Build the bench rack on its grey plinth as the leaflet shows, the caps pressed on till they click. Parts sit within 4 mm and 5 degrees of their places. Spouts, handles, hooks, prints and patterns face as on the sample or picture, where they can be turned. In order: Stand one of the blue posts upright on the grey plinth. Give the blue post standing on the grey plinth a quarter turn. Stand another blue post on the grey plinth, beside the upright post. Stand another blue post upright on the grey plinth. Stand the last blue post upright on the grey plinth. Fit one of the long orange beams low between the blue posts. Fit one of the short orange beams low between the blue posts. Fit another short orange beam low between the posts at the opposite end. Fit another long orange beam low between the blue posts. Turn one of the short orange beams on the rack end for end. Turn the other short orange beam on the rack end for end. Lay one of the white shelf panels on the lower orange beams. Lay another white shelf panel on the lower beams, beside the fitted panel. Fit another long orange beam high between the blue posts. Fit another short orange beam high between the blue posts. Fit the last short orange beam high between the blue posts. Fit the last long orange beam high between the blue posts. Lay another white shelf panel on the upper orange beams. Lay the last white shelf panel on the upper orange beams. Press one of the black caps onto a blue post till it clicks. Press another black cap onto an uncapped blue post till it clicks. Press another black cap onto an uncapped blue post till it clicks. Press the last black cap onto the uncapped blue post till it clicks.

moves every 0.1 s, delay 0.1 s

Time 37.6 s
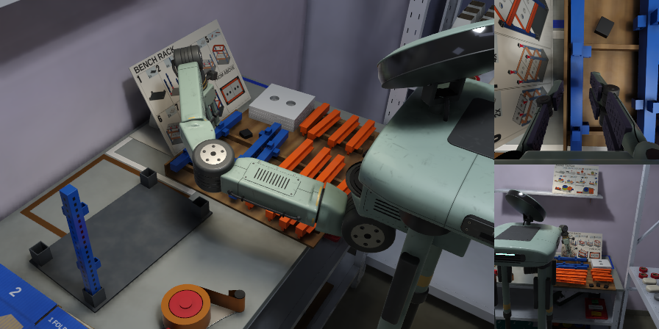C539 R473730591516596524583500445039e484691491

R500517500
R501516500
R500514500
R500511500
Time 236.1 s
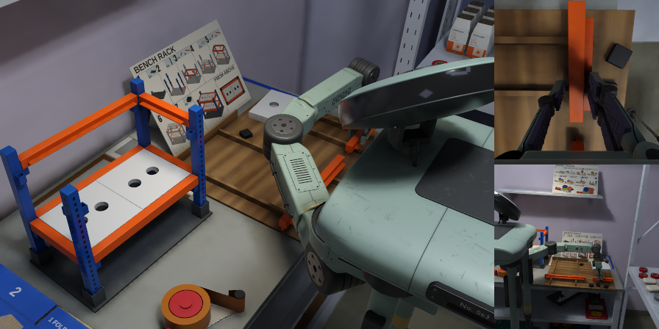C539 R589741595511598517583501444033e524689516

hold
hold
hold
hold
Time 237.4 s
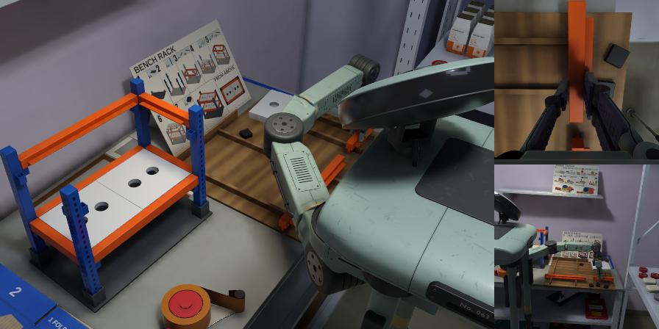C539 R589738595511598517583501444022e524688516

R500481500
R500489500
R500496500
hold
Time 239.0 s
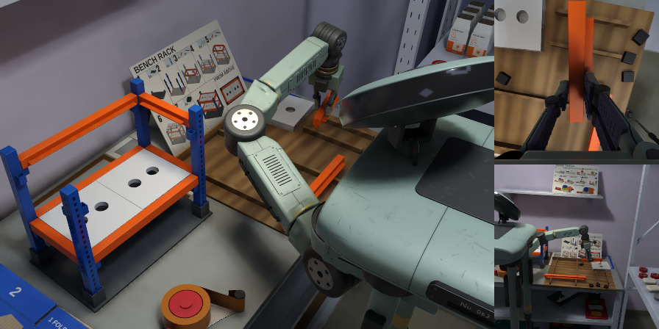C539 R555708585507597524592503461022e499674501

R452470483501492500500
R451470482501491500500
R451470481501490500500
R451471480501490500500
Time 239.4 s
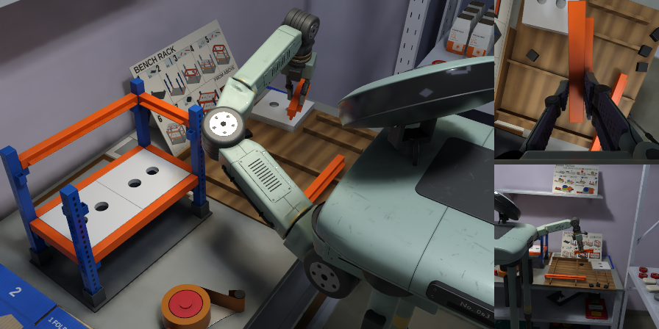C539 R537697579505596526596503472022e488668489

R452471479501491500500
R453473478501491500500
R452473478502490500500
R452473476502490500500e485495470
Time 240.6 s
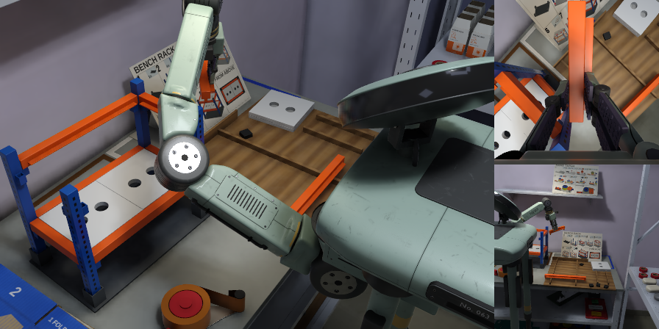C539 R473662545493593535598500518022e471657450

R455482465503489500500e496499471
R456483464503489500500e496500473
R457484462503489500500e497500473
R457486460503488500500
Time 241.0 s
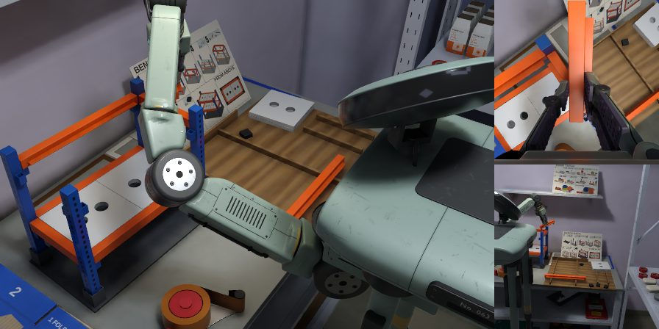C539 R456655532489592538595498532022e469656438

R459488460503489500500
R460489459503489501500
R461491457503488501500
R462493456502488500500
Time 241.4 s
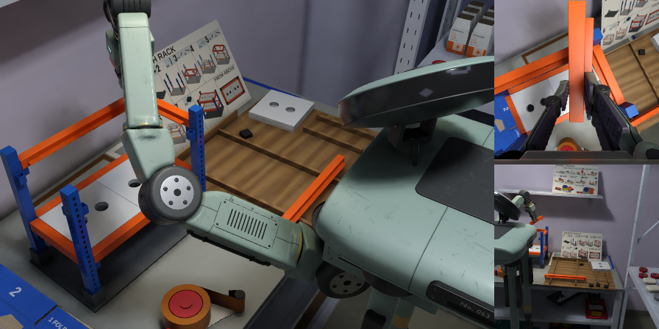C539 R435648512482590540587496549022e469656426

R461496454501488500500
R463498453500489500500
R464501451500488500500
R467505451499489500500e502505480
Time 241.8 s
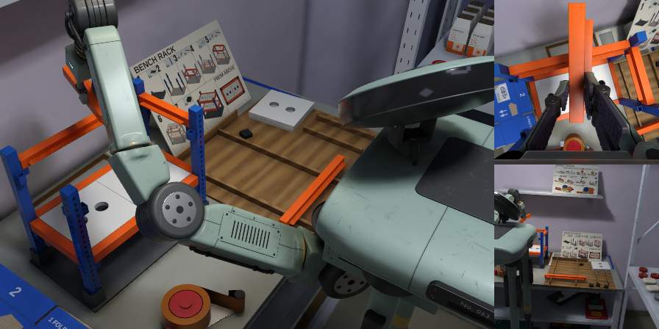C539 R419646492475589538577494563022e470655415

R469509451498489499500
R471514451496489498500
R475519454494490496500
R478525456492492494500
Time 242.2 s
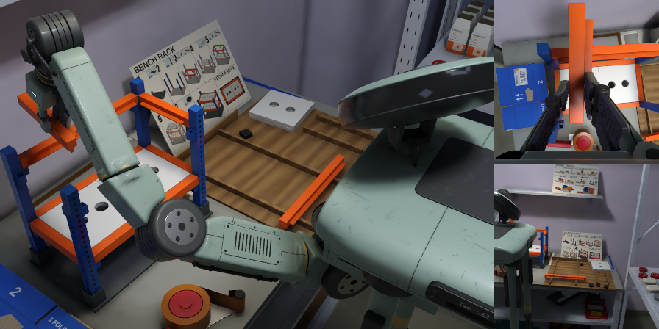C539 R405650471471590532566495575022e471657407

R482528461492493493500
R486529466491494493500
R489526472492495494500
R493519481494497495500
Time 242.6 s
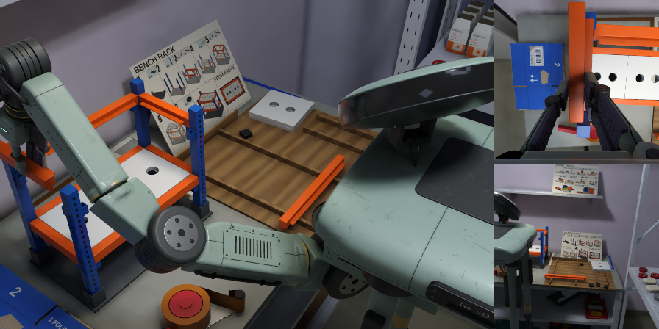C539 R397662453478596518557498582022e471659404

R496512488496498497500
R499505495498499499500
hold
hold
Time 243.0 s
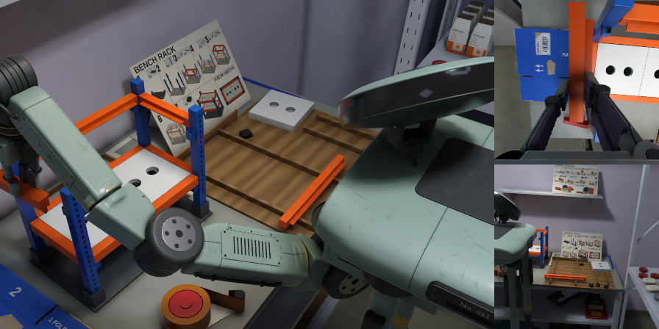C539 R395668447482598511554500584022e470661404

hold
R503502504500499501500
R506504507500498501500
R509503510501496501500
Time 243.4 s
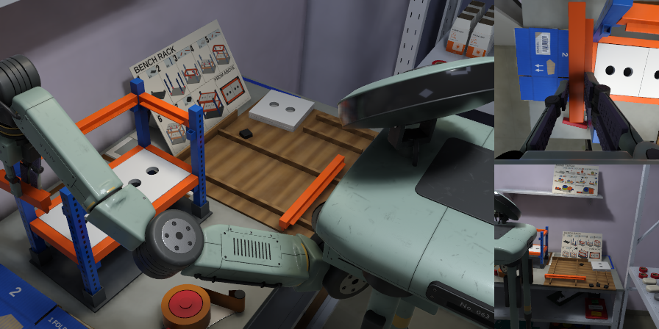C539 R396669448481598510553501585022e470661404

R511501512501495500500e504497493
R510500511500495500500e504496496
R509500508500497500500e503497497
R508500505
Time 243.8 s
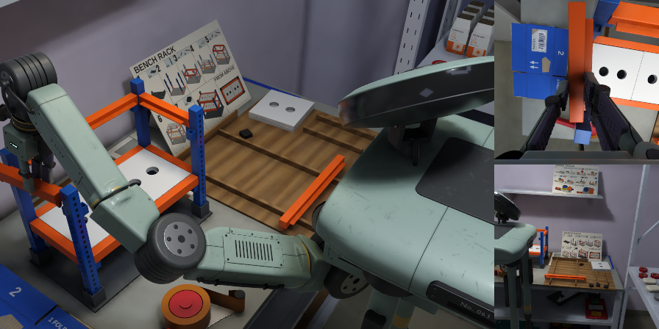C539 R400669453480598509547501588022e471661401

R507499503501502500500
R506499503500505500500
R504500503500507499500
R502501504500508499500
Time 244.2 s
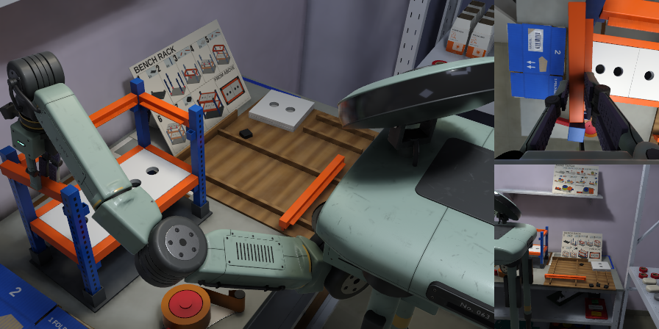C539 R403669454481598511551501586022e472661400

R501501504500507500500
R501502504500506501500
R500504503500505500500
R500508501
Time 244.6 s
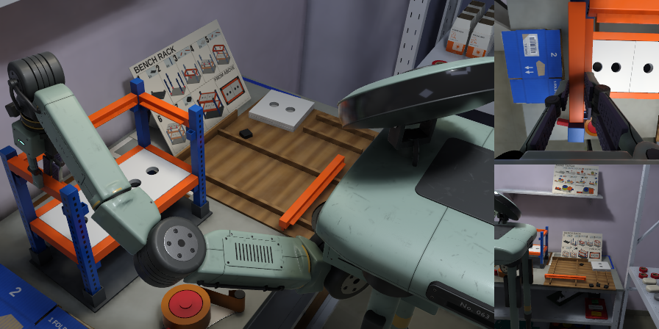C539 R403670456482598512559501581022e471662400

R500511500500501500500
R500510500
R500508500
R500505500
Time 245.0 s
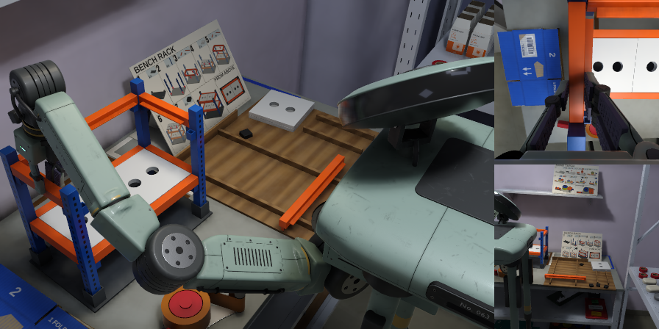C539 R403674456482598513560501580022e470664398

hold
hold
R500501500500500500514
hold
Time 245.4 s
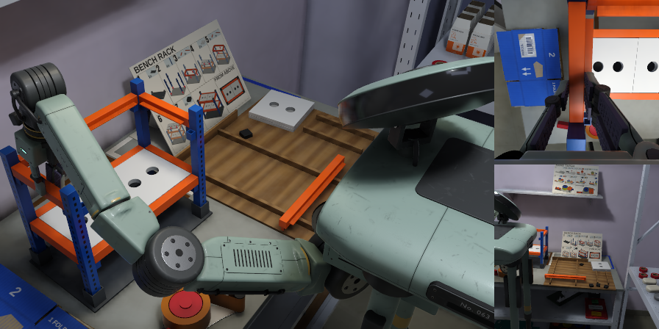C539 R403675456482598513560501580022e470665398

hold
hold
hold
hold
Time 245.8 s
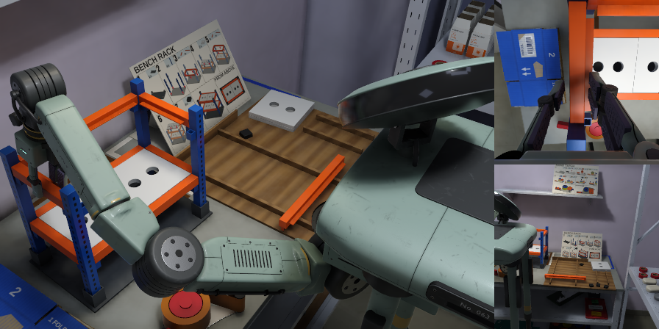C539 R403675456482598513560500580036e470665398

R500499500
R499494500
R500487501
R502481506500504501500
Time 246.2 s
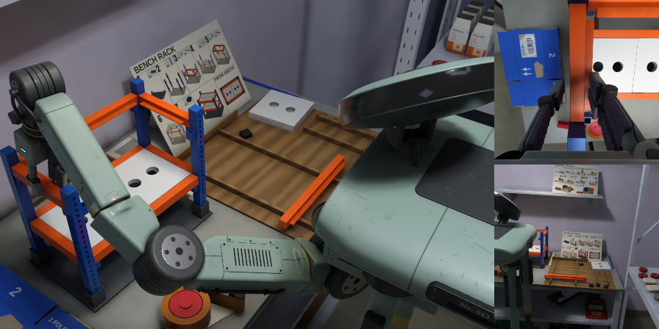C539 R403674456482598513560500580036e470664398

R505479513499509501500
R511483525498517502500
R516489535497525504500
R520493541497530505500
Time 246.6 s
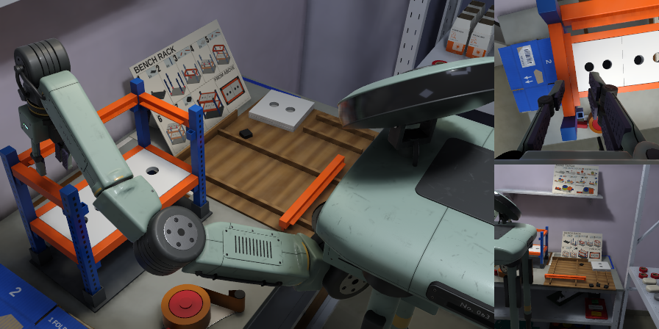C539 R407666464482597514574503567036e471660404

R522493544497533505500
R523493544497533505500
R523493544497534505500
R523494542498533505500
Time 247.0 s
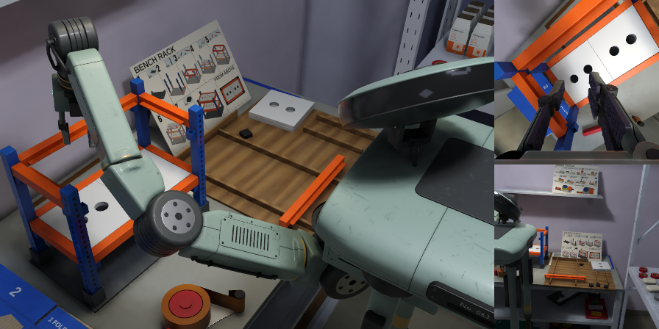C539 R416663483483597518596513524036e469658412

R525494542498533505500
R527495542498534505500e497501526
R526496539498533505500e497502526
R527497539497533506500
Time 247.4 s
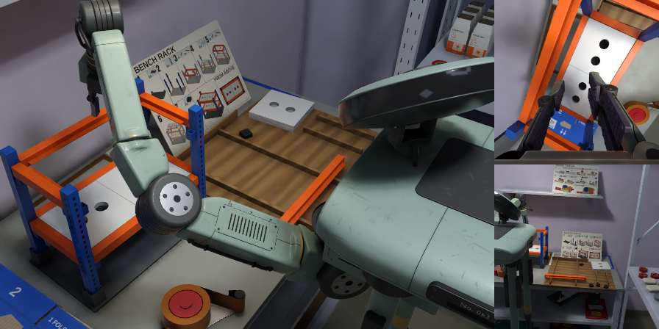C539 R427661501486596522594520474036e468657423

R529498538497533506500
R531499536497533506500
R532501534498533506500
R532502532497533506500
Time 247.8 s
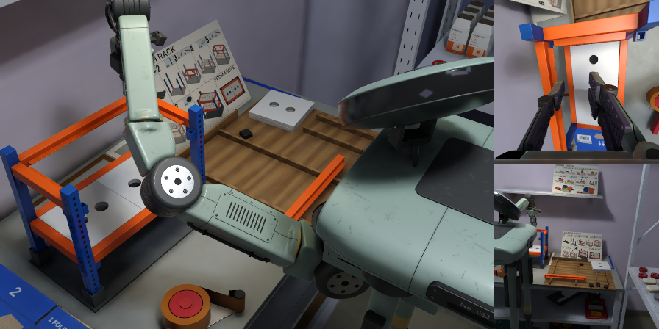C539 R440660518489596524568525431036e468657434

R534504531497533506500
R536506530496533506500
R536507527496533506500
R537509525495533506500
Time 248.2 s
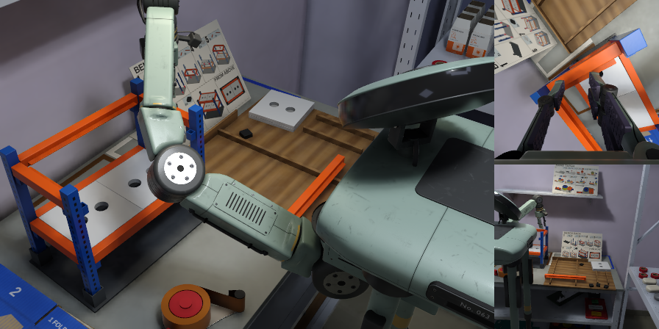C539 R454662531492597524525525406036e469657444

R539511523495533506500
R540513521494533506500
R539515518494532506500
R541518516493533506500e506500517
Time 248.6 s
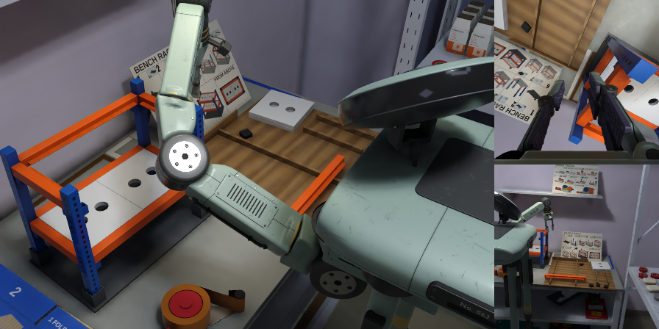C539 R471667540493598519474517405036e471658453

R540520513493532505500e507498516
R541522510492532505500
R543525508491533505500
R544528506490533504500e507504520
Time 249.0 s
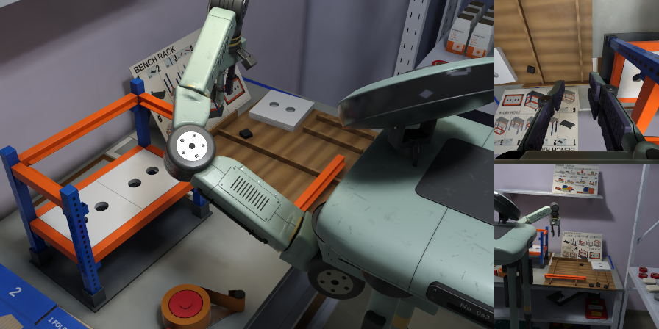C539 R487675545492599512436505423036e474659461

R543530503489532503500e509499517
R542531499489530503500
R544534496488531502500
R544536494486530501500e511505522
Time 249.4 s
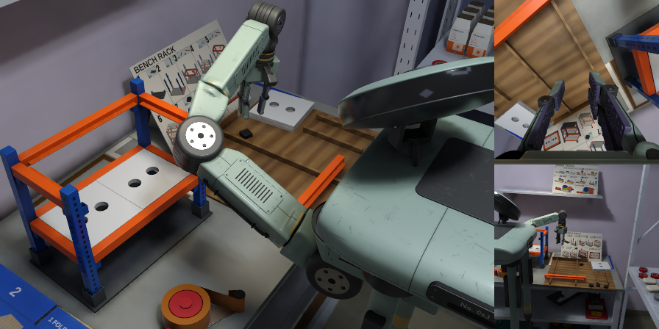C539 R508689546489599499406489468036e477660470

R543536492486529500500e514501522
R544536490485528499500e515509526
R545538488484527498500
R543536488485525498500e519512529
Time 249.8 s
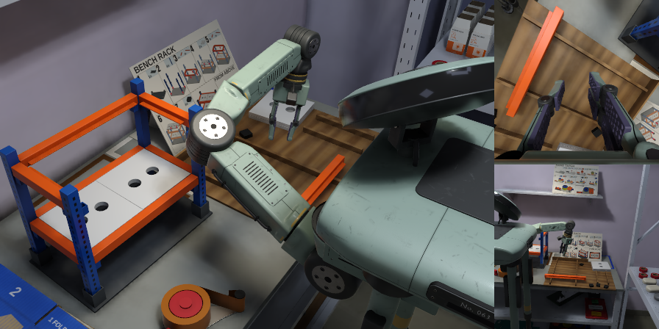C539 R527706543485597483402487514036e483663481

R542534488485524498500e523505527
R537529489487521498500e522508525
R530525491489517498500
R521518493492511499500
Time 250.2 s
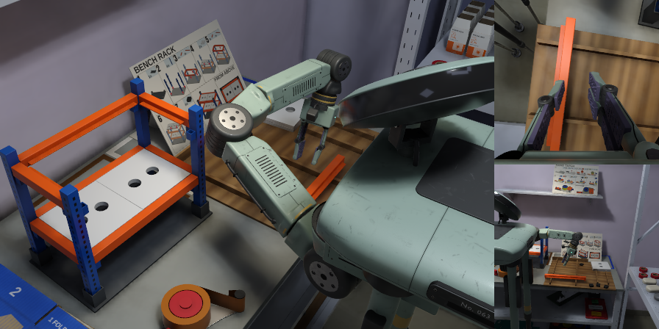C539 R544720538479592469412496548036e492668493

R513511496495507499500
R506505498
hold
hold
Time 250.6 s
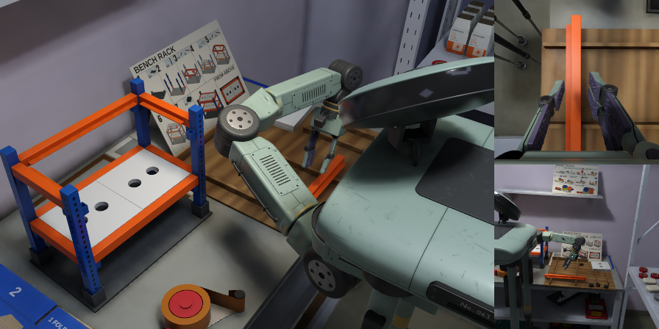C539 R549724536476590465417500556036e496672498

R500505500e500497499
R501512500e501495499
R501521500e501496499
R501528500e500504501
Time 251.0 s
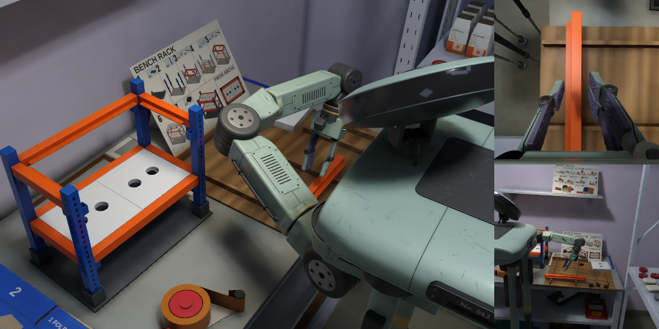C539 R550727536477591465417500556036e496671498

R500528500
R500525500
R500518500
R500514500
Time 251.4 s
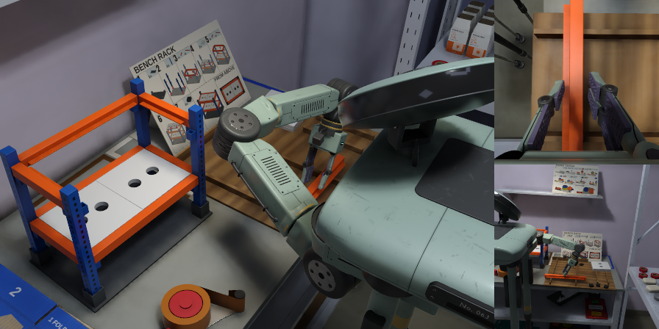C539 R550738536477590464417500556036e496674499

R500507500
R500502500
hold
R500500500500500500476
hold
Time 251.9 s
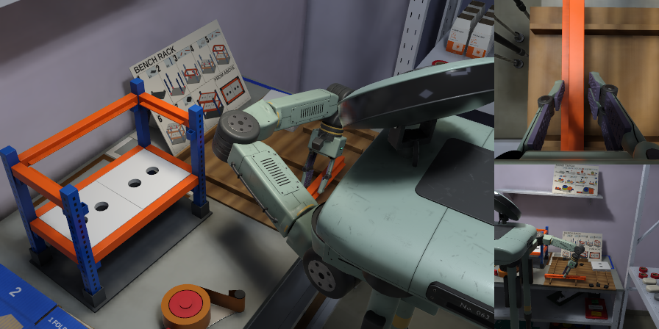C539 R550742536477591465417500556036e496676499

hold
hold
hold
hold
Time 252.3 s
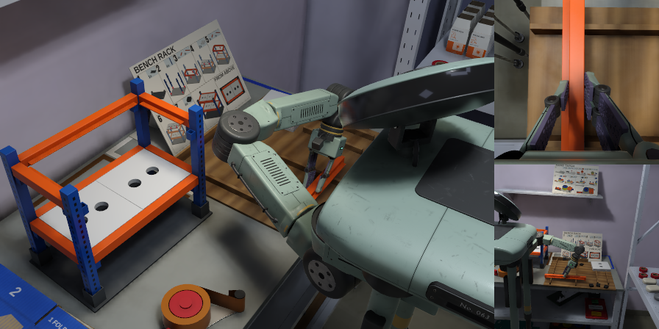C539 R550742536477591465417500556023e496676499

hold
hold
hold
hold
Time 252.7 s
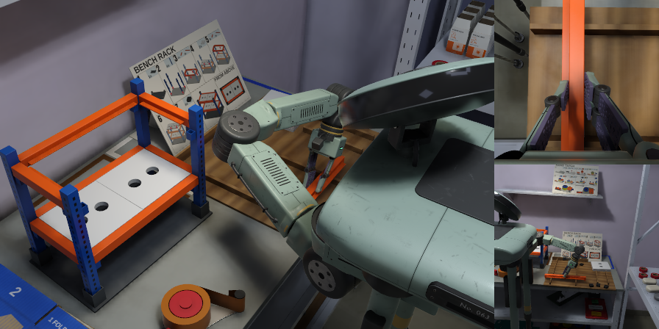C539 R550742536477591465417500556022e496676499

hold
hold
R500497500
R500492500
R500484500
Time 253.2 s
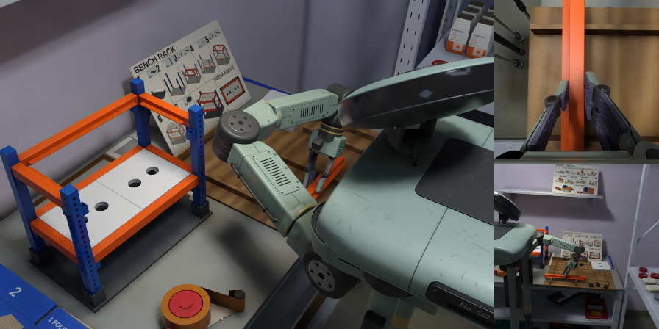C539 R550741536477591465417500556022e496676499

R500477500
R501476500
R500482500
R500489501
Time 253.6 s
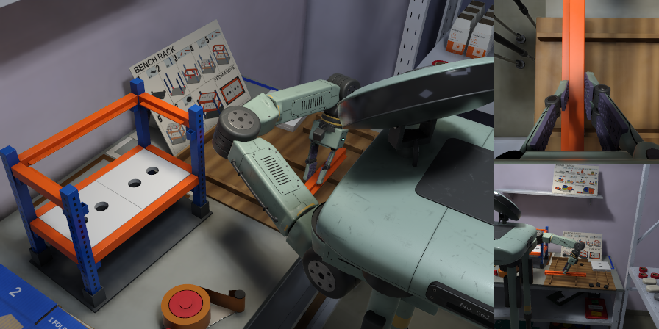C539 R550733536477591465417500556022e496672498

R500496500500500500500
hold
hold
hold
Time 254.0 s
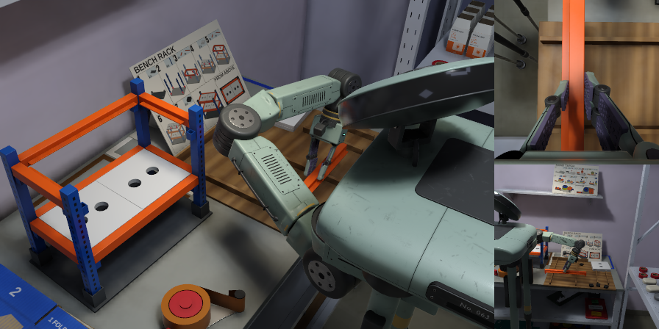C539 R550730536477591465417500556022e496671498

R497494499501498500500
R494488496503495500500
R488479492505490500500
R483471489507486500500e480477472
